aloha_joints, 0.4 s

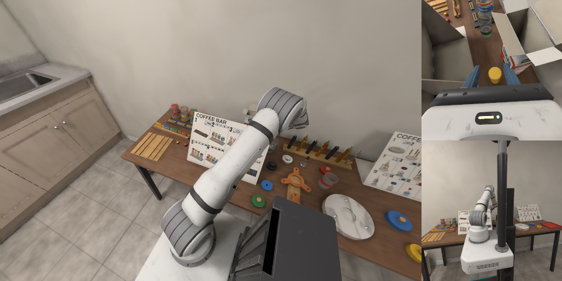R joints 113 51 78 49 71 -127, -37 -626 156, 72 -15 -68, -21 -98 0, 53. Torso joints 476. Base. Head -66 47. Camera -44 77 757, 28 -62 -73, -91 -41 0
[1.980, 0.898, 1.365, 0.858, 1.242, -2.220, 0.48, 0.476, 0.000, 0.000, 0.000, -1.149, 0.820]

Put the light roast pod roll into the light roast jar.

[1.979, 0.930, 1.349, 0.863, 1.231, -2.231, 0.48, 0.476, 0.000, 0.000, 0.000, -1.148, 0.820]
